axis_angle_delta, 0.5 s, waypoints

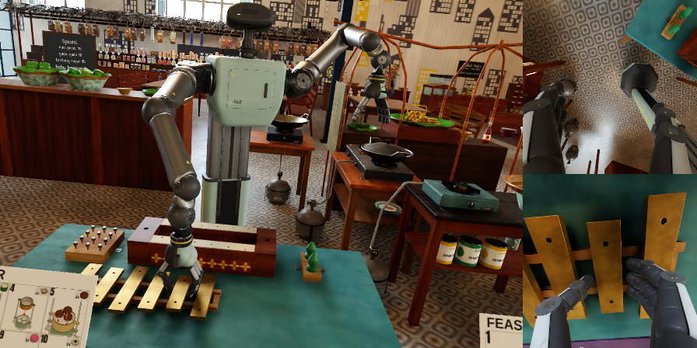R 607 -358 842, 1 1 -100, 42 91 1, 48, tips 0 -33 145, 23 32 146, 0 32 146, -23 32 146. L 314 464 1305, 0 0 -100, 0 -100 0, 126, tips 0 76 145, 23 -74 147, 0 -74 147, -23 -74 147. Base. Camera 1542 -545 1517, -87 39 -31, 38 92 9

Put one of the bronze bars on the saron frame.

right position: 0.0 0.0 -0.9; rotation: -0.73 -0.38 0.56 0.6; gripper: 4.4; thumb: 0.0 0.3 0.0; index: 0.0 -0.3 0.0; middle: 0.0 -0.3 0.0; ring: 0.0 -0.3 0.0
left position: 0.0 0.1 0.0
base: 0.0 0.0 0.0
